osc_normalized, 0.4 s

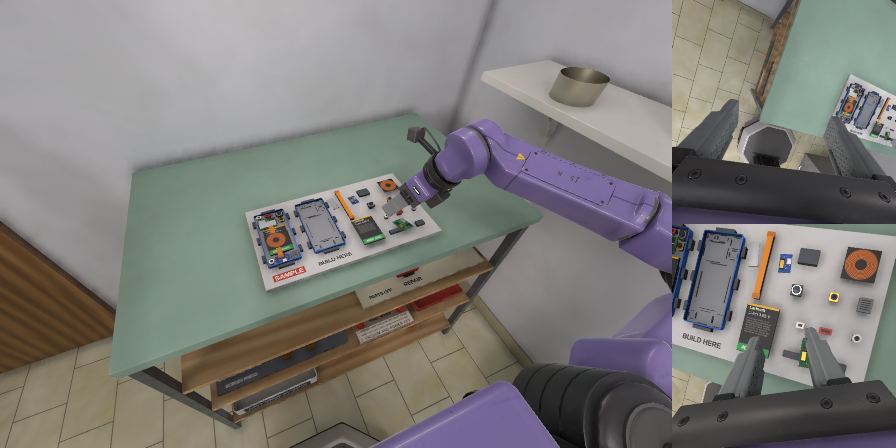R 493 -324 94, 43 27 -86, 40 -91 -8, 46. L 506 339 384, 28 -18 -94, 17 -96 23, 94. Base. Head -22 48. Camera 123 -30 529, 62 -25 -74, -37 -93 0

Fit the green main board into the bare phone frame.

[0.017, -0.142, -0.220, 0.007, 0.056, -0.356, 0.03, 0.000, 0.000, 0.000, 0.000, 0.000, 0.000, -1.00, 0.000, 0.000, 0.000, 0.000, 0.000]
